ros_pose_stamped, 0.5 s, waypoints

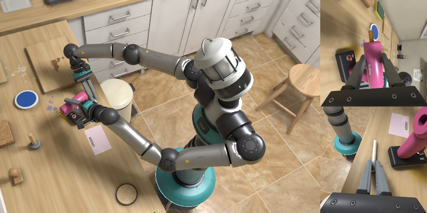R 389 -398 875, -11 70 -70, 99 17 1, 10. L 508 -338 976, 44 -76 -47, 16 -46 88, 42. Camera 611 357 2074, -34 -41 -84, -87 47 12
right_pose: {position: {x: 0.3892, y: -0.3977, z: 0.8746}, orientation: {x: -0.593, y: -0.708, z: -0.252, w: 0.290}}
right_gripper: {position: 0.0095}
left_pose: {position: {x: 0.5078, y: -0.3376, z: 0.9758}, orientation: {x: 0.839, y: 0.185, z: 0.157, w: 0.488}}
left_gripper: {position: 0.0417}

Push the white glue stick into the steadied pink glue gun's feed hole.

right_pose: {position: {x: 0.3865, y: -0.3985, z: 0.8886}, orientation: {x: -0.595, y: -0.707, z: -0.249, w: 0.291}}
right_gripper: {position: 0.0005}
left_pose: {position: {x: 0.5068, y: -0.3365, z: 0.9763}, orientation: {x: 0.838, y: 0.187, z: 0.154, w: 0.489}}
left_gripper: {position: 0.0314}
